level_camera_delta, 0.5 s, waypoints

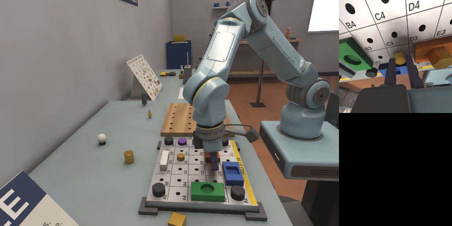R 101 325 432, 14 99 -1, 11 0 99, 20. Base. Camera 359, -2 38 92, 100 5 0

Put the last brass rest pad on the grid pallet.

R500510500500501501490 B500500500
